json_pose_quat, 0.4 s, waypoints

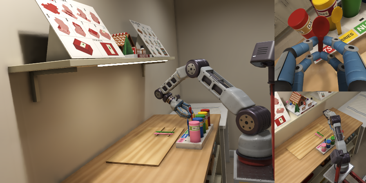R 675 -331 104, -78 18 -60, 46 81 -36, 7, tips 19 -10 147, 18 13 147, -18 5 145, -18 -6 146. Base. Camera 376 1289 467, 37 -92 -11, -93 -37 -9
{"arm": {"position": [0.675, -0.331, 0.104], "rotation": [0.446, -0.304, -0.840, 0.053], "gripper": 0.007, "thumb": [0.019, -0.010, 0.147], "index": [0.018, 0.013, 0.147], "middle": [-0.018, 0.005, 0.145], "ring": [-0.018, -0.006, 0.146]}, "base": [0.000, 0.000, 0.000]}

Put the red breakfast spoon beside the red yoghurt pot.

{"arm": {"position": [0.646, -0.336, 0.105], "rotation": [0.491, -0.064, -0.869, -0.006], "gripper": 0.000, "thumb": [0.019, 0.001, 0.142], "index": [0.018, -0.004, 0.140], "middle": [-0.018, -0.007, 0.140], "ring": [-0.018, 0.007, 0.140]}}
